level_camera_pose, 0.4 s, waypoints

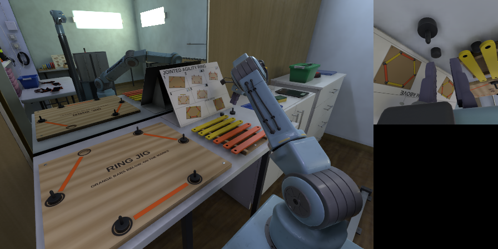R 244 320 919, -32 94 -10, 28 0 -96, 19. Base. Camera 399, -1 44 90, 100 3 0
R561580480468594490528500404019 B500500500

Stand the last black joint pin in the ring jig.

R567582484466594493522500402019
